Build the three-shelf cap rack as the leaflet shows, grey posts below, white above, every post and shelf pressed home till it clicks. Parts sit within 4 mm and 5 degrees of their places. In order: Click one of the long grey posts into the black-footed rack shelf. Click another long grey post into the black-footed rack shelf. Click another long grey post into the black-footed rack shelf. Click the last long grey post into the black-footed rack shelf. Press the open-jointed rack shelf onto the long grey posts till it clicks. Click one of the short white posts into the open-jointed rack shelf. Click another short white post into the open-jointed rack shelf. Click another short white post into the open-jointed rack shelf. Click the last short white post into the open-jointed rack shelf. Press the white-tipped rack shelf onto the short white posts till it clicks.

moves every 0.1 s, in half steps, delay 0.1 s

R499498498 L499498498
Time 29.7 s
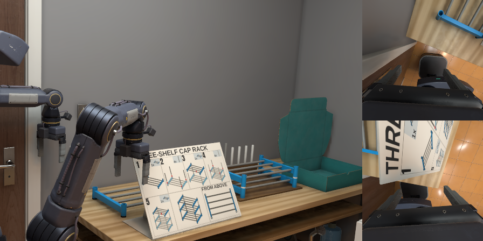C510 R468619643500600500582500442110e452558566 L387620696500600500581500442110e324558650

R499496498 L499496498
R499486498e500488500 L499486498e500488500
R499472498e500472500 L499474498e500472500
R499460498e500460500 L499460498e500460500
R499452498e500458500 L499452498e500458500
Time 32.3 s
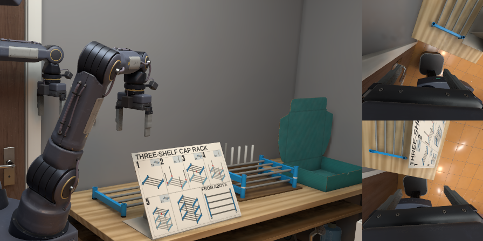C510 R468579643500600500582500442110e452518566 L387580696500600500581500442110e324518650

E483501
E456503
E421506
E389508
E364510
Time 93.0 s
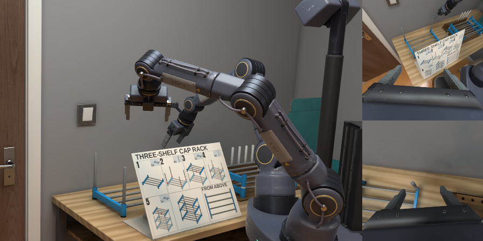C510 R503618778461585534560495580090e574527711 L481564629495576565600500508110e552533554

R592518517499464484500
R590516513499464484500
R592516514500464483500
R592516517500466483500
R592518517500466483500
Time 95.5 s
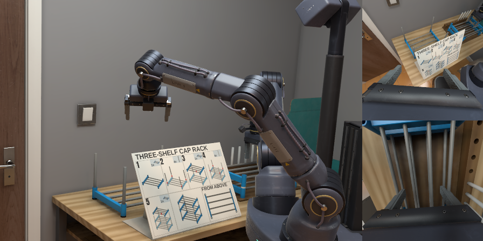C510 R595637797500600500441500581090e594539729 L481564629495576565600500508110e552534554

R501548498
R501562498
R501554498
R502536497
R502518497
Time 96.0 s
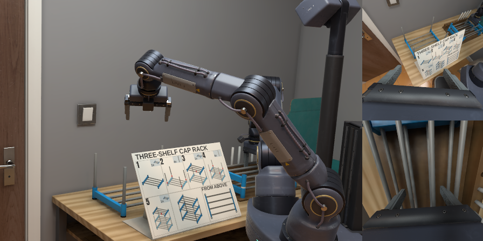C510 R595650797500600500441500581090e594545734 L481564629495576565600500508110e552534554

hold
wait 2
R503498499500500500460
R503498499500500500460
R501498498500500500460
hold
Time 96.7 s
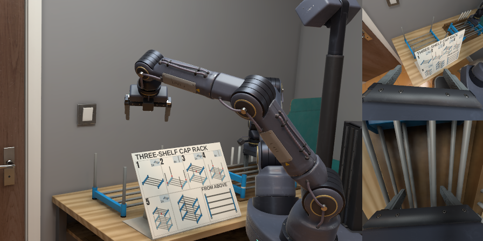C510 R595651797500600500441500581083e594545734 L481564629495576565600500508110e552534554

R502498497502500501460
R504498498502500501490
R504492498500500500490
R503478499500500500490
R500452500
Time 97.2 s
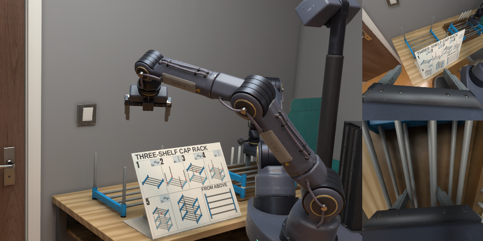C510 R595649797500600500441501581068e594544733 L481564629495576565600500508110e552534554

R501422498
R495402497
R486390493
R469392489
R454398483
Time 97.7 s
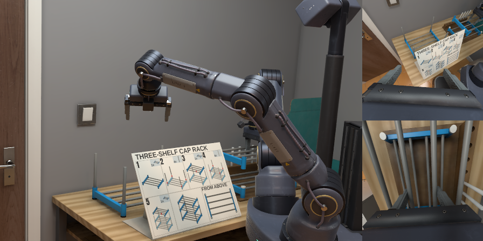C510 R592625796500600500441500581068e592534724 L481564629495576565600500508110e552534554

R435420478
R417436472
R405460469
R397480466
R395492462499498502500
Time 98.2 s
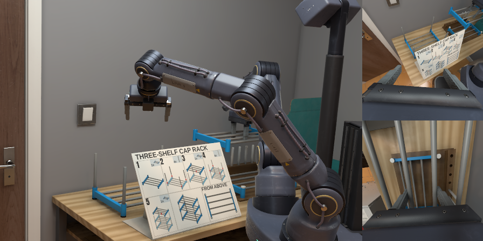C510 R569611789501600500441500581068e586528716 L481564629495576565600500508110e552534554

R397496459
R397498456
R396498453
R403498451502498501500e487502501
R401496447
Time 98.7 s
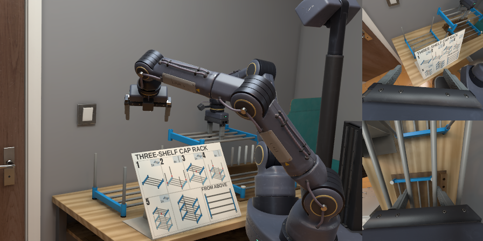C510 R541611778501600500440500580068e582528715 L481564629495576565600500508110e552534554

R406496446499498502500
R404496442
R405498440
R406496436501498503500
R411496435
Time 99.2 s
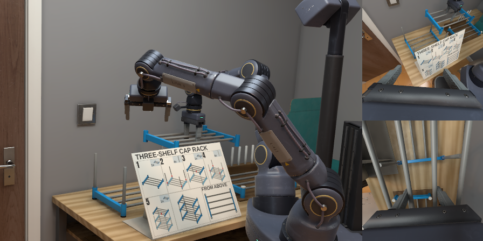C510 R516611763500600500439500580068e575530715 L481564629495576565600500508110e552534554

R411496432
R411498432
R414498431500498500500
R416496428
R417496424
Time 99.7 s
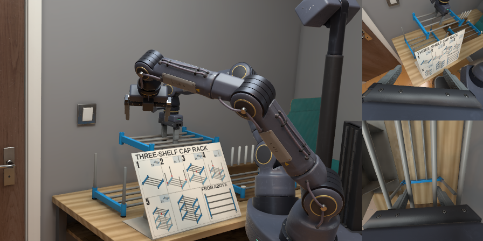C510 R492611745500600500439500579068e563534716 L481564629495576565600500508110e552533554

R421496427
R426498430499498502500
R440502442
R463508462
R484508482
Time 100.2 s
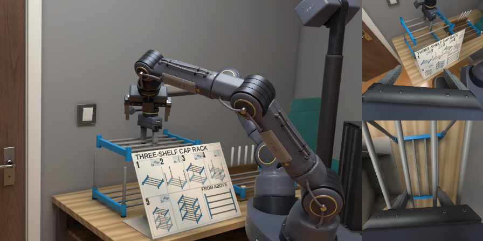C510 R475612730500600500438500578068e551539714 L481564629495576565600500508110e552533554

hold
R501498498
hold
hold
R503506495501500498500
R503516495
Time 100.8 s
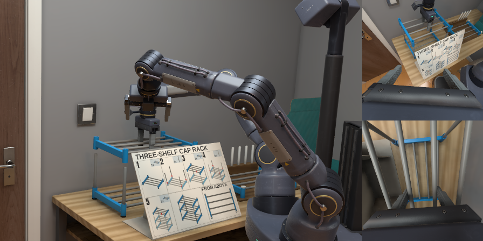C510 R474614729500600500438500578068e550540713 L481564629495576565600500508110e552533554

R503522495
R504522498
R504526498e493514510
R504528498e492514512
R501530498
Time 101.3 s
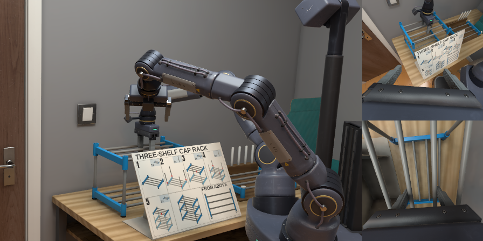C510 R474621729501600500438500578068e549542715 L481564629495576565600500508110e552534554

R501528498
R501526498
R503534499
R503536499
hold
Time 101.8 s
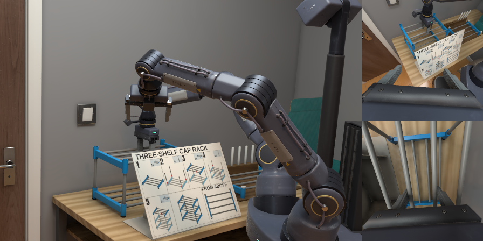C510 R474623729500600500438500578068e548543716 L481564629495575565600500508110e552533554

R503530499
R501522498
R501516498
R501510498
R501508498
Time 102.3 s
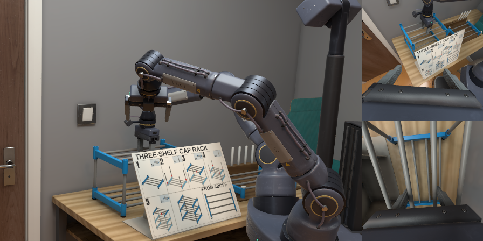C510 R474623729500600500438500578068e548543715 L481564629495576565600500508110e552534554

hold
hold
R501510498499500497516
hold
hold
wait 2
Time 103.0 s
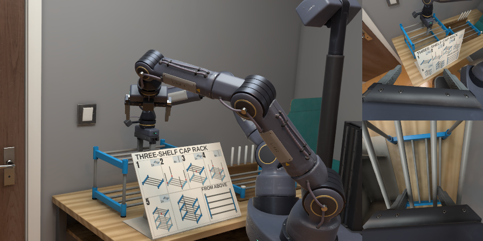C510 R474624728501600500438500578084e548544715 L481564629495576565600500508110e552534554

hold
R506486499
R504476498
R503454499
R506424499
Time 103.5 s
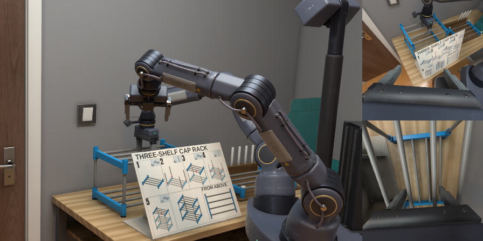C510 R474621729501600500438501578084e549542715 L481564629495576565600500508110e552533554

R515410510502508504500
R534416525503518509500
R550438544505528513500
R557470551505532513500
R558494554507534515500
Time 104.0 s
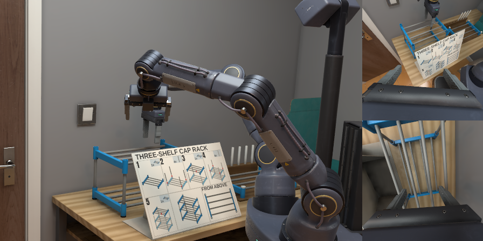C510 R481603736494600503450494587084e561532712 L481564629495576565600500508110e552533554

R560506553507536515500
R564508556506536516500
R562508555506534516500
R561508556506536516500
R562508555507536515500
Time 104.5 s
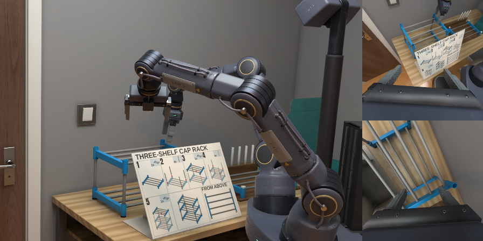C510 R497605750483598513482484597084e575525708 L481564629495576565600500508110e552533554

R562508555507534515500
R562508555509534516500
R563508557509536516500
R565508557507536515500
R564506556506534516500
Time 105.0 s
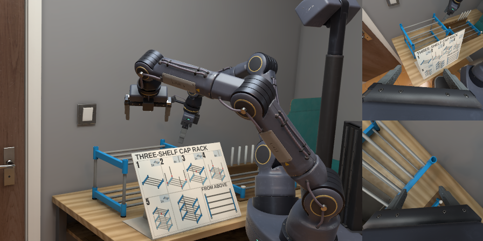C510 R512607765476593526516478596084e582521703 L481564629495576565600500508110e552533554

R564506558506536516500
R562506554507534515500
R564508556507534515500
R562508555507534515500
R565508557507536515500
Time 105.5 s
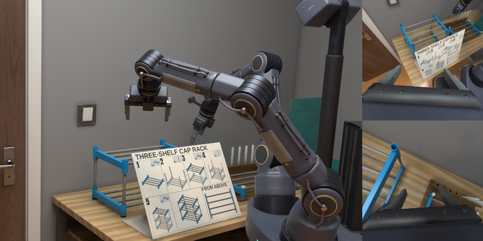C510 R529610781473588539549477584084e584520702 L481564629495576565600500508110e552534554

R567508555507536515500
R567506555508534517500
R565506554508534517500
R568506556507536515500
R564508556507534515500
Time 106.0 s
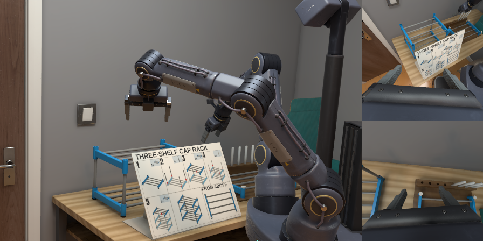C510 R545612796476581553576482563084e584522704 L481564629495576565600500508110e552534554

R567508555507534515500
R567506555507536515500
R568506556507536515500
R567508555509534516500
R568510556508534517500
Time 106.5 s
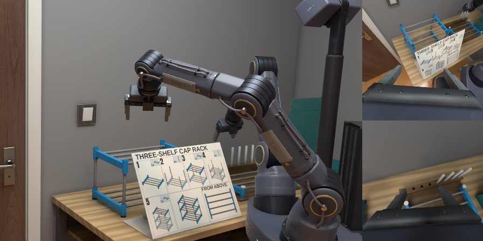C510 R560614809483576563592489538084e583524710 L481564629495576565600500508110e552534554

R564522556507534515500
R554538556507528512500
R534546545504518508500
R519540530502510504500
R505524513
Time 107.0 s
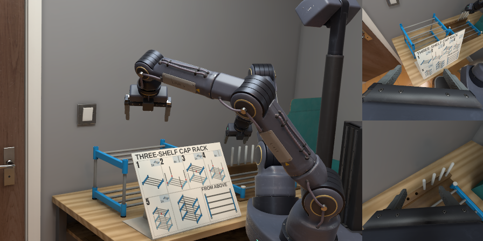C510 R575623825493571570599499511084e583534723 L481564629495576565600500508110e552534554

R502508501
hold
hold
R503498499
R503498499500500500460
R503498499500500500460
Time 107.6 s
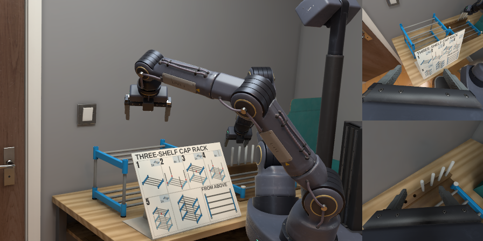C510 R575626826493571571599500510084e583535724 L481564629495576565600500508110e552534554

R501498498500500500460
R502498497499500502460
R502498497499500502467
hold
hold
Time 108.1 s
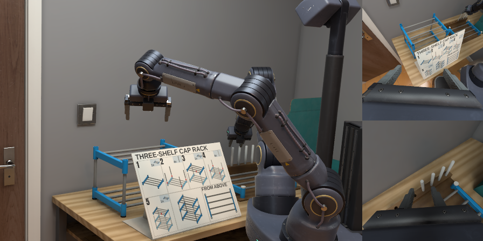C510 R575626826493571570599500510038e583535724 L481564629495576565600500508110e552534554

hold
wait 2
R502504504
R502512511
R499524523
R498536538
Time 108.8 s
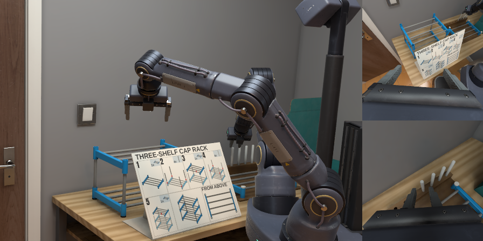C510 R575627827493571570599500510032e583536725 L481564629495576565600500508110e552534554

R497546547
R498548549
R498542542
R497530529
R499516516
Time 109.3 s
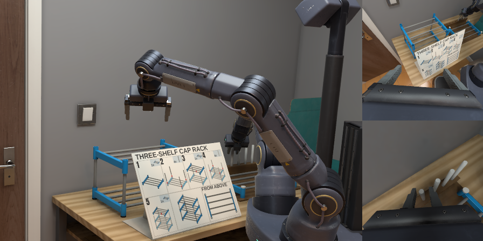C510 R574639840493571570599500510032e582550737 L481564629495576565600500508110e552534554

R501504506
hold
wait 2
R501498498500500500468
hold
hold
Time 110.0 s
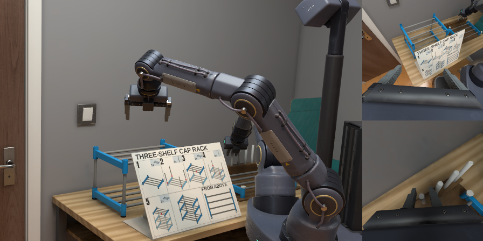C510 R573641841493571570599500510032e581551738 L481564629495576565600500508110e552534554

hold
hold
hold
hold
hold
R504490498
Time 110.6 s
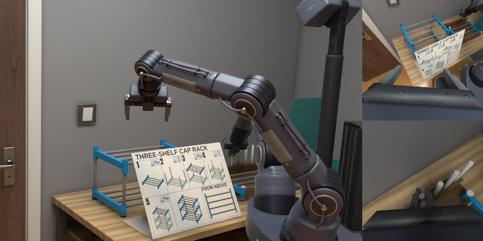C510 R573641841493571570599500510011e581551738 L481564629495576565600500508110e552534554

R504478498
R503452499
R501424498e500466476
R487406494500498500500
R462412484500494500500
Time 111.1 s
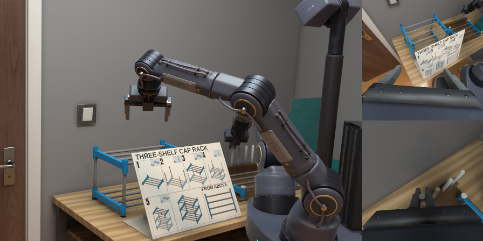C510 R573627841492571570599500511011e581544733 L481564629495576565600500508110e552533554

R434430477500488500500
R410454468502484501500
R398470464502482501500
R391474462500482500500
R393472461500482500500
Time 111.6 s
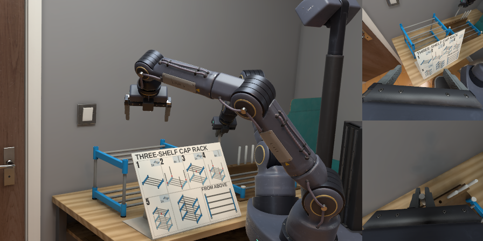C510 R549615833483571569597500524011e574537724 L481564629495576565600500508110e552534554

R396472458500480500500
R395472455500480500500
R398474454500482500500
R400474451500482500500
R401472450500480500500
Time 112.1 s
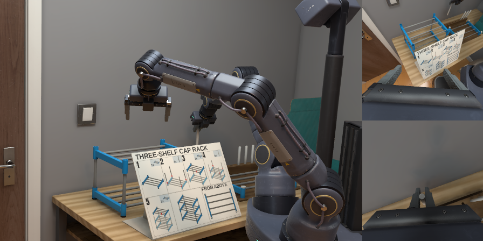C510 R521608822472571565592500540011e567534718 L481564629495576565600500508110e552533554

R399472446501480503500
R405472445501482503500
R404470439500480500500
R405470437500480500500
R407472434500480500500
